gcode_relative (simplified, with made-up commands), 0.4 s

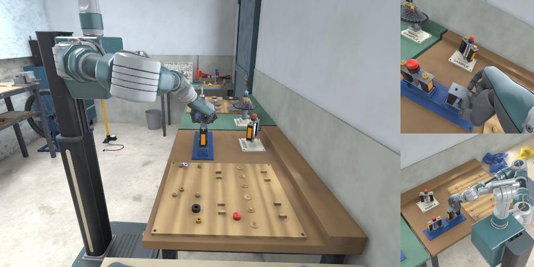R 453 11 119, -6 29 -96, 100 9 -3, 11, tips 18 29 107, 18 65 108, 6 45 63, -10 43 56, -22 42 51. Base. Camera 498 -869 440, -6 92 -38, 100 7 1

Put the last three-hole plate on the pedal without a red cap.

G91 G1 X0.7 Y-0.6 Z-2.0 A-0.4 B0.2 C0.0 S0.0
